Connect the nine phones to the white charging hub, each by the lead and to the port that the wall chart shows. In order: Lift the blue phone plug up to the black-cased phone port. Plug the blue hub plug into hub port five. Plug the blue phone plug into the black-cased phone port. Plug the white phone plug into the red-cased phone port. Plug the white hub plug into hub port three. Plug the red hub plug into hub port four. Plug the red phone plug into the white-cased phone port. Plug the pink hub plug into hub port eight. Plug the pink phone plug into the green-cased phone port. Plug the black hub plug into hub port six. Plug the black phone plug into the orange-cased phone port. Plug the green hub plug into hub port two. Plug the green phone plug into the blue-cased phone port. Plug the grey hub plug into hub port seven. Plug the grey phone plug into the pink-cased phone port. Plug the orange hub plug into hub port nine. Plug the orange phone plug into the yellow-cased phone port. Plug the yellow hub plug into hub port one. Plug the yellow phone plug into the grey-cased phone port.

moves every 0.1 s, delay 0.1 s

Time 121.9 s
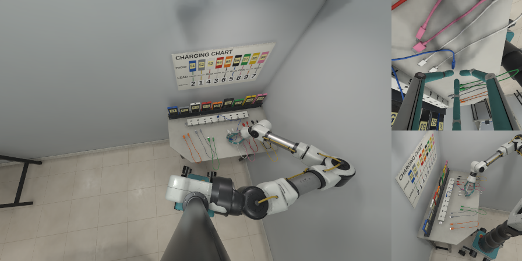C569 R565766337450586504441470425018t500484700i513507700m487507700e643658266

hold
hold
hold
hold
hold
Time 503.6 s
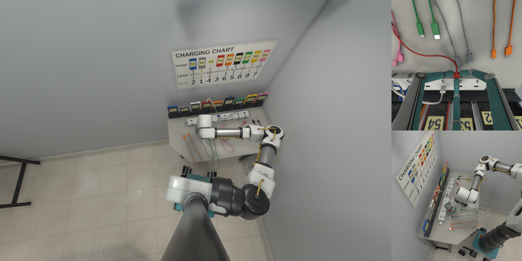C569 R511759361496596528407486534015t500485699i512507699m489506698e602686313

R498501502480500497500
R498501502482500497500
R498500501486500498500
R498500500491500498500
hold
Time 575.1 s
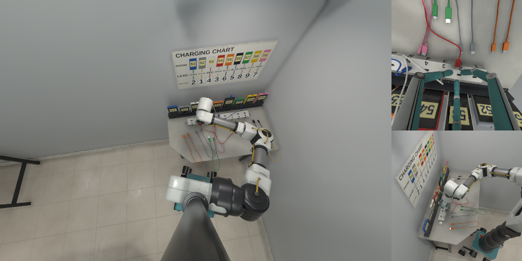C569 R510752370494598516402491518023t500482700i515509700m484509700e593697313

hold
R499501496505502500500t500499500i501500500m499500500
R500502493510504501500
R500504489516505503500
R501504487519506504500e521516477
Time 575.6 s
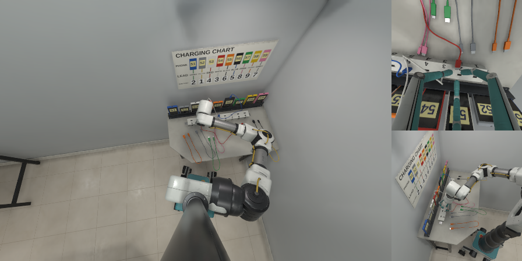C569 R510752369494597523403489520025t500481700i516509700m484509700e594698312

R500505486520506504500
R500505486520506504500
R499506487521506505500
R500506487521506506500
R500506488519506506500
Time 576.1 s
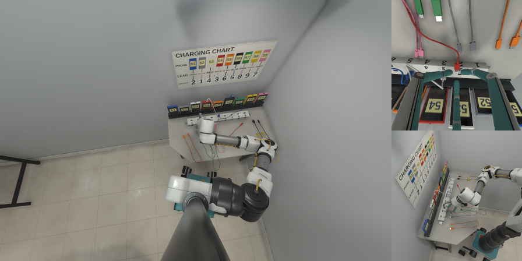C569 R511754366491585551406476524025t500481700i516509700m484509700e601706302

R500504489516505505500
R499502493511503503500
hold
hold
hold
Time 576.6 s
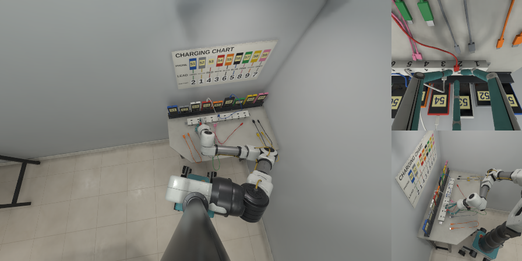C569 R511755364490574566409466524025t500481700i516509700m484509700e604714292

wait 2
R499503499
R499508500502500500500
R499512500
R499512500503500500500
R499510500
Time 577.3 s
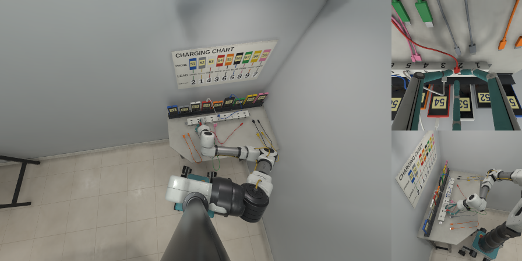C569 R511757364490573567409466523025t500481700i516509700m484509700e604715291

R499508500
R499506499
R499505499
R499504499
hold
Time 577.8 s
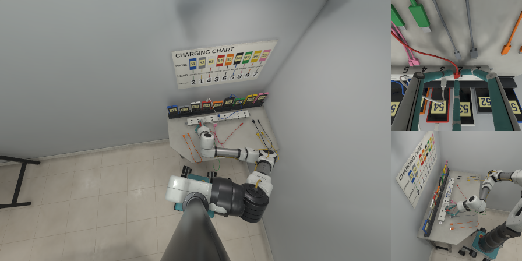C569 R511761364490572569409465523025t500481700i516509700m484509700e604717289

hold
R499499499
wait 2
Rt500501500i499500500m501499500
R499498499
Rt500505500i495498500m505498500
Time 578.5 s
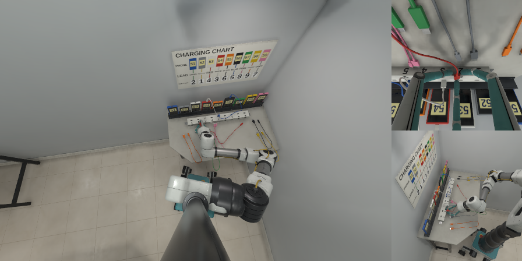C569 R511762364490572569409465523024t500482700i516509700m484509700e604717289

Rt500505498i494497498m506497498
R499499500t500502500i498499500m502499500
Rt500502499i498498499m503498499
Rt500504499i496497499m504497499
hold
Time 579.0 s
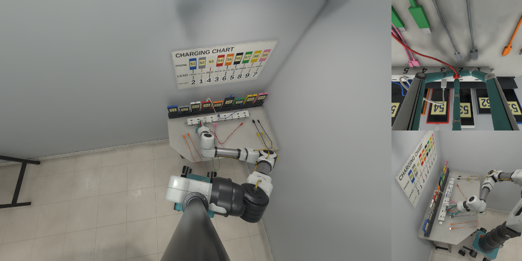C569 R511762365490572569409465523015t500486699i512507699m488507699e604717289

Rm504497499
Rm505498498
hold
hold
Rt500501500i498500500m502499500
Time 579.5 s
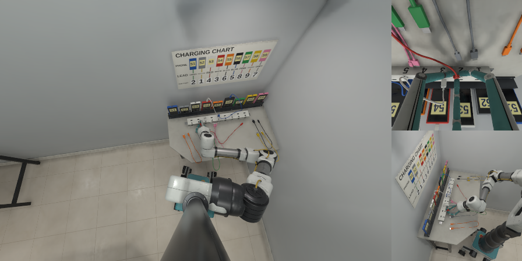C569 R511761365490572569409465523013t500487699i511506699m489507699e604717289

Rt500499500i500501500m500500501
Ri501501500m499500500
Rt500498500i502501500m498501500
Rt500497500i502501500m498501500
Rt500497500i503501500m497502500
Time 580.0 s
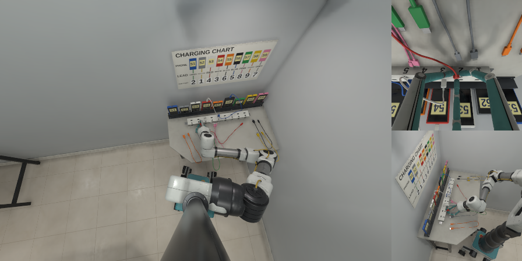C569 R511762365490572569409465523018t500485699i513507699m486508699e604717289

Ri503502500
Rt500498500i503502500m498501500
hold
hold
R499499499501500500500
R499499498504500500500
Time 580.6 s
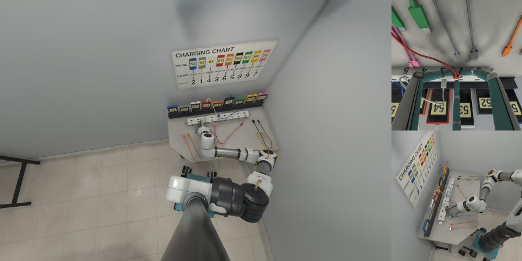C569 R511762365490572569409465523025t500481699i516510699m484509699e604717289

R499499498506500501500
R499499497508500501500
R499498498509500501500
R499499497508500501500
R499499498506499501500
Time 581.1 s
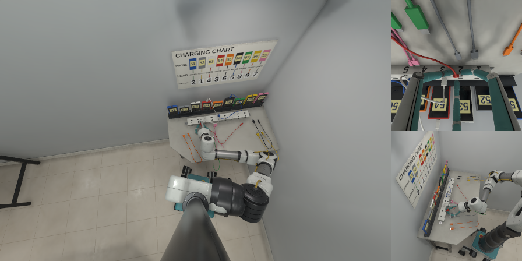C569 R511761364489565575409463519025t500481699i516510699m484509699e605719285

hold
R499499499502500500500
R499499499
hold
hold
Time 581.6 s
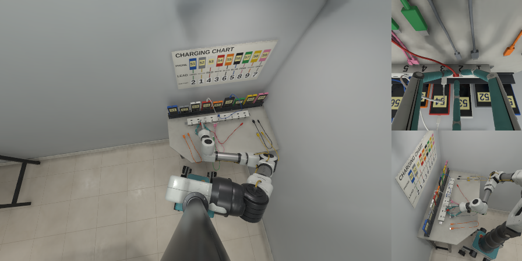C569 R511761364488562578410461517025t500481699i516510699m484509699e605720284

hold
R500499500e504495501
R501499500
R501499501
R500499501
hold
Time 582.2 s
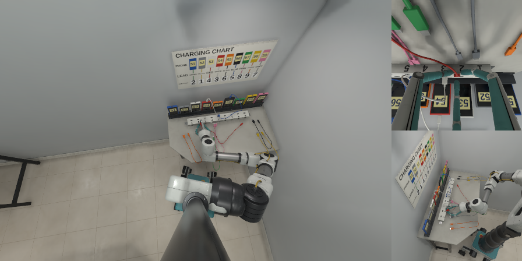C569 R511761365488562578410461517025t500481699i516510699m484509699e606719284

hold
hold
R498498501
hold
R498498502
hold
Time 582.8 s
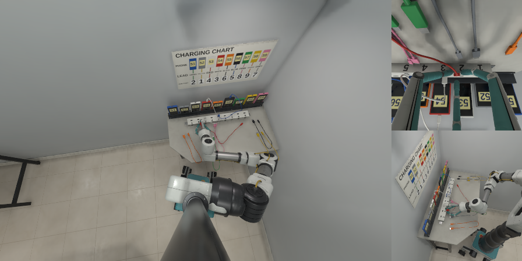C569 R511761365488562578410461517025t500481699i516510699m484509699e606719284

hold
R499499499
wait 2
Ri499499500m501499500
Rt500502500i496498499m504498499
Rt500501500i499499500m501499500
Rt500501500i498499500m503499500
Rt500502499i497498499m503498499
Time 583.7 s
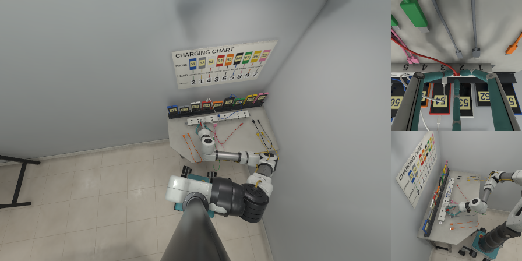C569 R511761366488562578410461517020t500483699i514508699m486508699e606719285

Rt500500501i499500500m501500500
Rt500502500i497498499m502499499
hold
Rt500503499m503498499
Rm502499500
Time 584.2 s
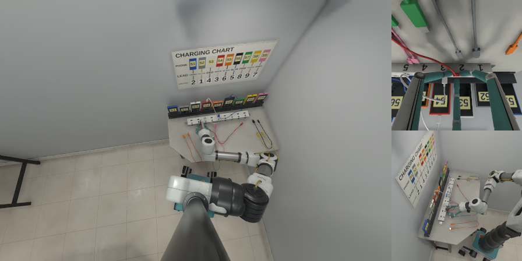C569 R511761366488562578410461517015t500484699i512508698m490506698e606719285

hold
hold
R499498499i497498500
R499496499
R499493499
R499491499499500500500
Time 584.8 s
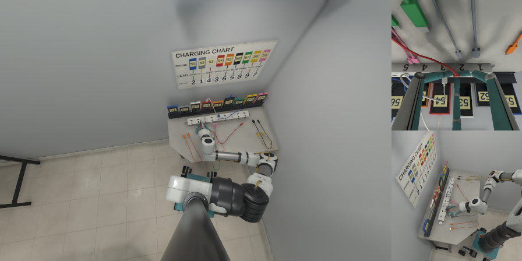C569 R511760365488562578410461517014t500484699i511508699m491505698e606719285

R499489498494500499500t500503500i498496499m501499500
R499489495489500498500
R499489495482500497500
R499492496478500496500
R499493498475500496500
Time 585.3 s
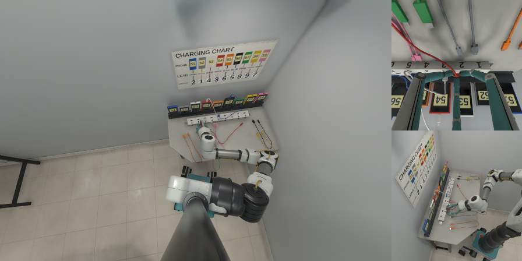C569 R512757364490572569409466523013t500484699i512507699m492505698e604715291

R498495499475500496500e490479531
R498496500475500496500
R498497502476500496500
R498499506475500496500
R497500510475500496500
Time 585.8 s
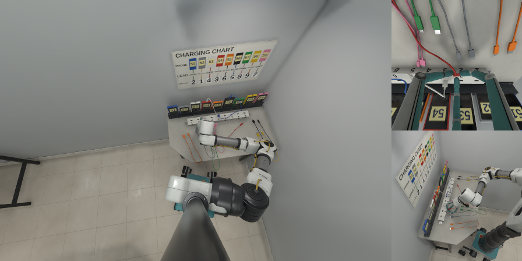C569 R512757362494592538407481532013t500484699i512507699m492505698e598706304

R497501511477500497500
R496500510481500497500
R497500508
R498499507
R499499505501500500500
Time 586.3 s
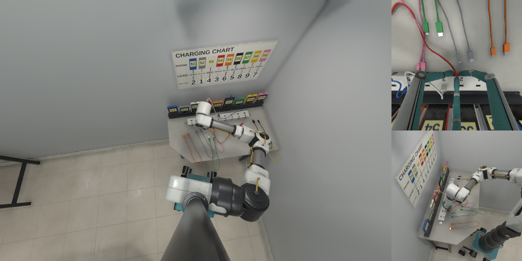C569 R511758364498599512407494536013t500484699i512507699m492505698e591702311

R499498503505500501500
R499498501507500501500
R498498500509500501500
R499498500511500502500
R498498500512500502500
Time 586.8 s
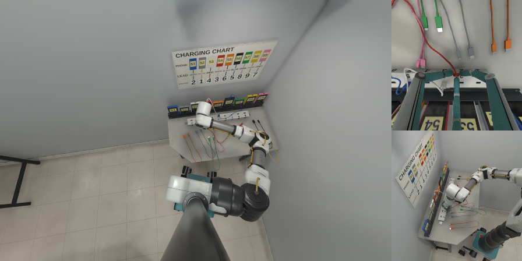C569 R511757366498598519407491535013t500484699i512507699m492505698e593703310

R499499499509500502500
hold
R499498498502500500500
R499497497
R499493496
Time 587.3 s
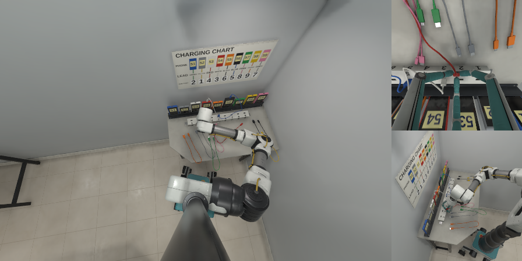C569 R511757367495596529407485534013t500484699i512507699m492505698e595704307

R500488496
R499485498
R499485499
R498490500
hold
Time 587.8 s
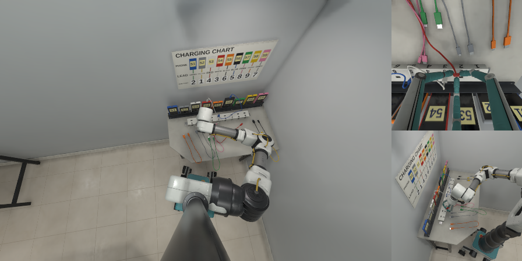C569 R511753366496596529407485534013t500484699i512507699m492505698e595703308

hold
hold
R499498497
R500499496499500500500
R500501495496500499500
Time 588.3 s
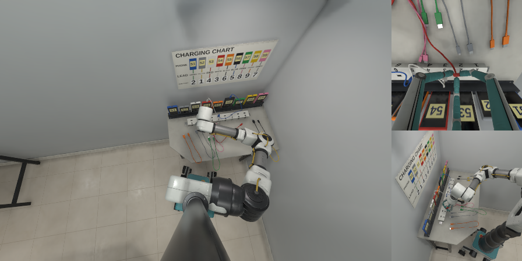C569 R511752366496596529407486534013t500484699i512507699m492505698e595702309

R499505496491500499500
R498510498487500498500
R498514500486500498500
R498516501489500498500
R498514503493500499500
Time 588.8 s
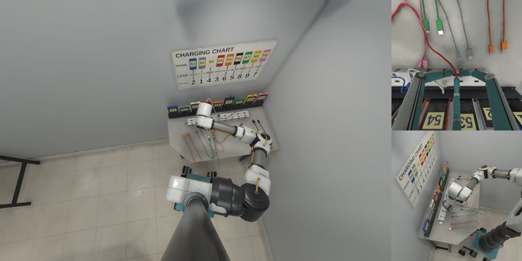C569 R511755364497599516407492535013t500484699i512507699m492505698e592702311

R498508504
R499503505501500500500
R498499504504500500500
R499498502506500500500
R499499501508500501500t500503499i497498499m501499500
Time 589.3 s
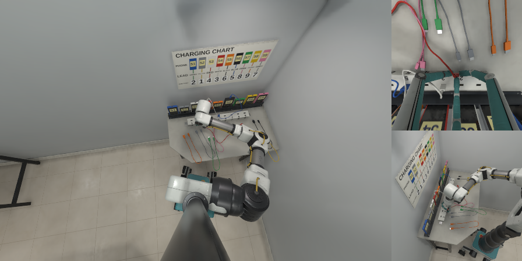C569 R511759366498599513407494536012t500485699i511506699m492505698e590702311

R499499500510500501500
R499499500512500502500
R499498499513500502500
hold
R499498499505500501500
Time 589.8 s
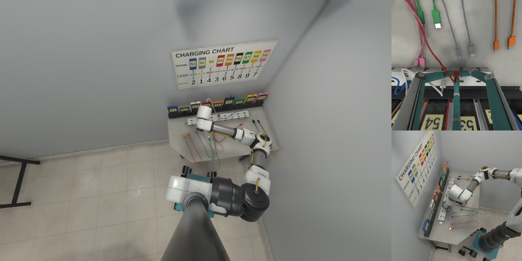C569 R511759367496596526407487534011t500485699i511507699m493504698e594704308

R498499498
R498498496
R499493495
R500488495e504493502
R500485498
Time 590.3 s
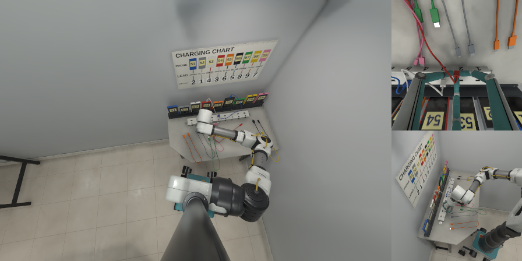C569 R511758367495595530407485534012t500485699i511508699m493504698e595705306

R499485499
R499489500i497495499
hold
hold
hold
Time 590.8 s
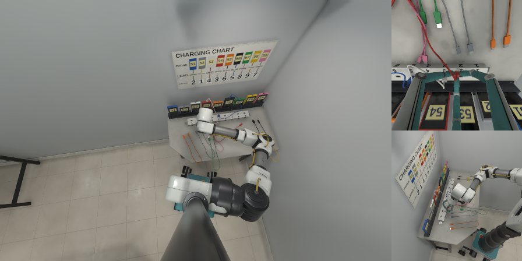C569 R511753366495595530407485534012t500485699i511508699m493504698e596703308

hold
R499500499
R499503498501500500500i498495498m500501500
R500508496503500500500
R500512495504500500500
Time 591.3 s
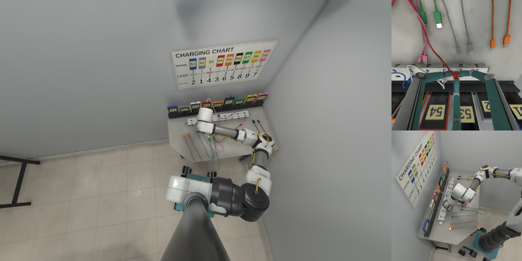C569 R511754366495595531407484534012t500485699i511508699m493504698e596703307

R500514495505500500500i497495499
R499510498506500501500
R498506501508500501500
R498501504508500501500m500499500
R498500503507500501500
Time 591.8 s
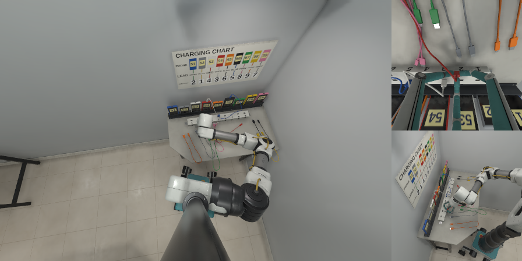C569 R511758366494592538407481532012t500485699i512508699m493505698e598706304

R499499502
hold
R499498499
R499497497
R499493496
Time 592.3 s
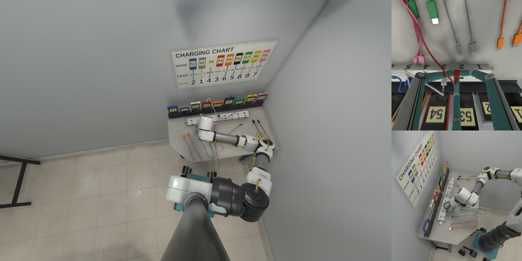C569 R511758367493590543408478531012t500485699i512507700m493504698e599708302

R499489495
R499490497
R499494498
hold
hold
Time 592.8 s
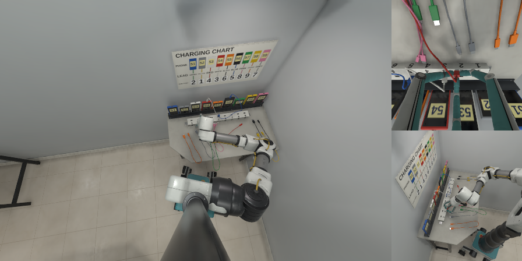C569 R511755366493590543408478531012t500485699i512507700m493504698e599707303

hold
R499497501498500499500t500504499i493494497m502499499
R498495502495500499500t500506498i491492496m504498498
R498493504493500499500
R498492505491500498500t500507498i493492497m503499499
R498491506490500498500t500505499i496493498m499501501
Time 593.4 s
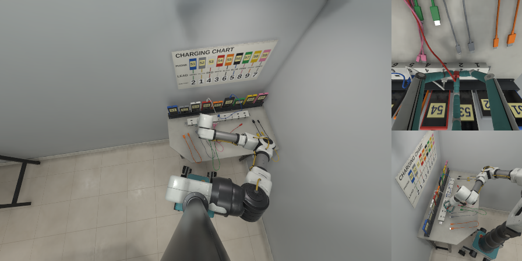C569 R511754367494592538407481532009t500485699i510507699m495503697e597705306

R497491505490500498500
R498492505490500499500
R498493503492500499500t500505499i497494498
R499495502
hold
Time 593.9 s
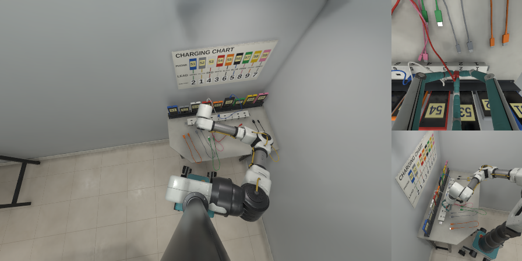C569 R511751368496597526407487534010t500485700i511507699m494503698e594701310

hold
hold
hold
hold
R498495502
R498490506
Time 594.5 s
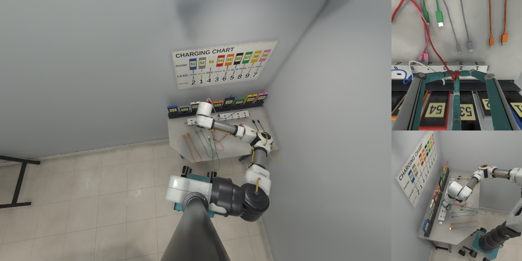C569 R511751368496597524407488535011t500485700i511507699m494503698e593701311

R498483511
R499479514
R502478515
R505479514
R512484513
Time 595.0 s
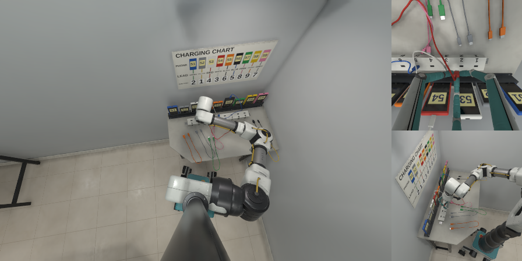C569 R511744373496597524407488535011t500485700i511507699m494503698e592697314

R518486512
R523491510
R524493508
R524496506
R523499504
